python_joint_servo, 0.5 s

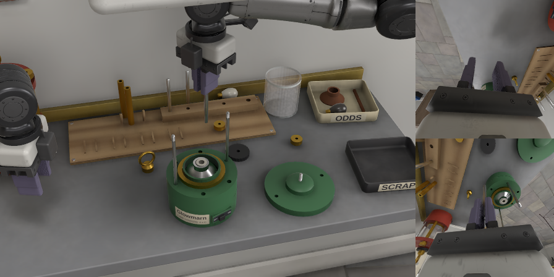R joints 24 22 -78 115 28 -97 -47, 253 -28 208, 0 1 -100, -79 -62 0, 6. L joints 13 62 -87 120 19 -59 -28, 150 290 131, 0 0 -100, 96 -29 0, 36. Torso joints 643. Base. Camera -558 140 786, 74 -16 -65, -21 -98 0
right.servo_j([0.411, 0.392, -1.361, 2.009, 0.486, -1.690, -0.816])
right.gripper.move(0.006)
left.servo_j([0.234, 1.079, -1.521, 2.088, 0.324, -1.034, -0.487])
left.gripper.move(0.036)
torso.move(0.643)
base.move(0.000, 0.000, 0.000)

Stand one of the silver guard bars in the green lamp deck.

right.servo_j([0.463, 0.355, -1.549, 1.954, 0.475, -1.602, -1.119])
right.gripper.move(0.004)
